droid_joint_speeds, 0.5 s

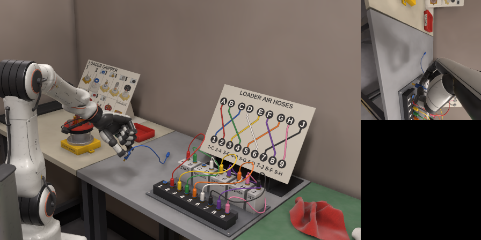R joints -4 -5 126 -71 53 14, 520 -133 141, -19 -65 -73, 98 -8 -18, 0, tips 25 53 154, 26 79 156, 9 64 89, -14 61 79, -31 59 72. Torso joints 467. Base. Camera -938 -658 890, 91 21 -36, 23 -97 2

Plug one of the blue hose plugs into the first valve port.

[0.06, 0.47, 0.01, -1.08, 0.64, 0.70, 1.00, 0.000, 0.000, 0.000, 0.000, 0.000, 0.000, 0.000, 0.000, 0.000, 0.000, 0.000, 0.000, 0.000, 0.000, 0.000, 0.000, 0.000, 0.000, 0.000]
